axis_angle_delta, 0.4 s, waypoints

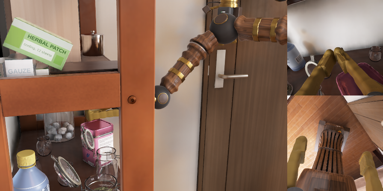R 428 45 333, 0 0 -100, 0 -100 0, 100. L 570 596 161, 47 87 -13, 88 -47 2, 0. Camera -39 1127 429, 60 -76 -26, -78 -62 0

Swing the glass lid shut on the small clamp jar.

right position: 0.0 0.0 0.0; rotation: 0.51 -0.84 -0.16 0.1
left position: -1.7 3.9 0.9; rotation: 0.21 -0.12 -0.97 18.9; gripper: 0.0
